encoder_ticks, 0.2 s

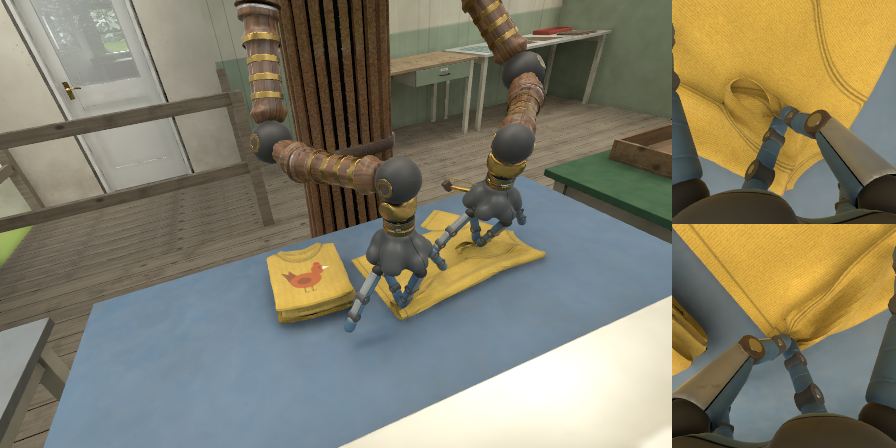R joints 43 18 -65 89 16 -97 8, 611 -171 34, 0 0 -100, 97 25 0, 0, tips 0 -2 177, 137 0 164, -1 9 183, -137 0 164. L joints 50 37 -100 93 45 -94 49, 511 120 28, -21 0 -98, -98 1 21, 0, tips 0 6 180, 137 0 164, -3 -8 183, -137 0 164. Torso joints 550. Base. Camera 1093 -437 586, -81 24 -54, 35 93 -11
2542,2254,1305,3066,2233,948,2140,0,0,-2,177,137,0,164,-1,9,183,-137,0,164,2617,2465,915,3104,2559,977,2606,0,0,6,180,137,0,164,-3,-8,183,-137,0,164,550,0,0,2048

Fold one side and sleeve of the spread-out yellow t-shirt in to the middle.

2543,2252,1305,3068,2232,947,2140,0,0,28,154,129,0,169,0,-46,138,-129,0,169,2617,2464,916,3103,2559,977,2606,1,0,-28,153,129,0,169,0,46,138,-129,0,169,550,0,0,2048
